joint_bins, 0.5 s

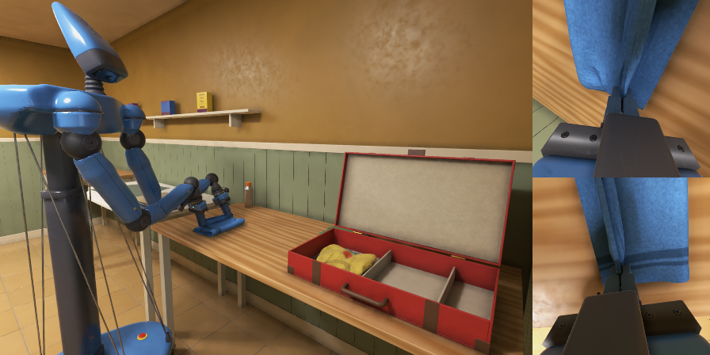R joints -55 24 91 -3 -100 6, 396 224 843, 18 18 -97, 75 -66 2, 7. L joints 29 10 108 20 -100 -152, 522 372 843, 41 -15 -90, -68 61 -42, 7. Torso joints 612. Base. Camera 614 -1194 1308, 8 98 -16, 100 -8 0

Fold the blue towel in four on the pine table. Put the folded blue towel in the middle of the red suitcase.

127 127 127 128 131 129 11 130 125 127 130 133 126 12 128 128 128 128
